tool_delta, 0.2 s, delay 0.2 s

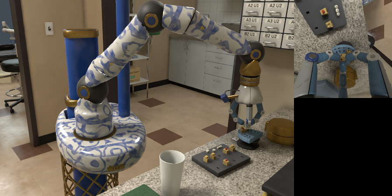R 345 383 838, 7 100 2, 23 -3 97, 14, tips 0 -16 132, 13 8 132, -12 7 133. Base. Camera 463, 0 32 95, 100 -1 0

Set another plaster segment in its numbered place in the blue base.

R501500503500502500486t500502499i497498498m503498498
